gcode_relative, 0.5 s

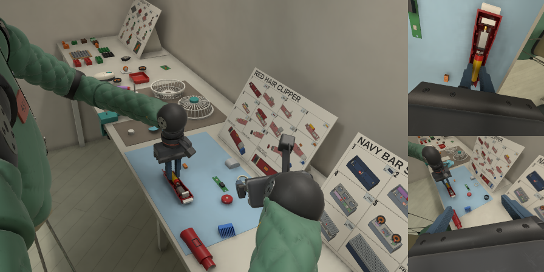R 578 -247 300, 38 76 -52, 92 -35 15, 110. L 524 162 39, 0 0 -100, -100 -4 0, 17. Camera 189 -717 785, 38 75 -54, 90 -43 3

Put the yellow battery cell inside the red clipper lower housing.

T2 G91 G1 X-0.2 Y-0.4 Z-7.3 A-0.3 B-0.2 C0.0 S31.9
